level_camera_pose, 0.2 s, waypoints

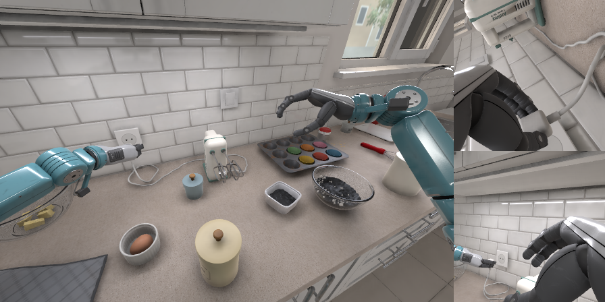R 155 162 403, -81 57 -16, -49 -51 70, 51, tips 15 13 124, 21 80 125, 4 80 125. L -348 320 525, -37 35 86, -92 0 -39, 23, tips 13 -28 124, 20 -66 125, 5 -67 125. Base. Head 0 31. Camera 466, 0 52 85, 100 0 0
R539540351419557484451449570051t500500500i500500500m500500500 L413580381463535586408500461023t500500500i500500500m500500500 B500500500 E500500

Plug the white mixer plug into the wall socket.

R539540351419557484451449570052t500499501 L411579387464534587408501461008t506460481i501527489m500517493
